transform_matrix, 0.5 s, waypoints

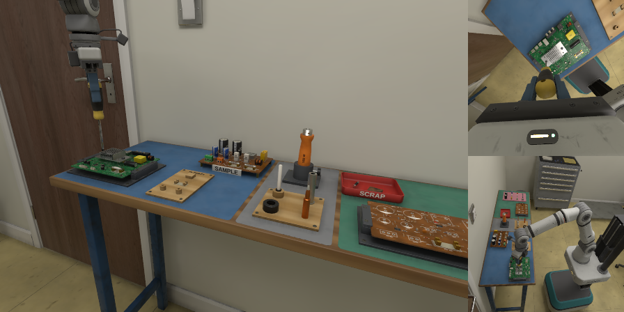R 606 102 199, 2 0 -100, -66 -75 -1, 33. Base. Camera 11 -457 294, 91 26 -33, 28 -96 2
matrix: 0.749 -0.663 0.019 0.606 -0.663 -0.749 0.001 0.102 0.014 -0.013 -1.000 0.199; gripper: 0.033
base: 0.000 0.000 0.000

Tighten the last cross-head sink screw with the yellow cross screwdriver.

matrix: -0.353 -0.936 0.009 0.603 -0.936 0.353 -0.009 0.103 0.005 -0.012 -1.000 0.197; gripper: 0.024
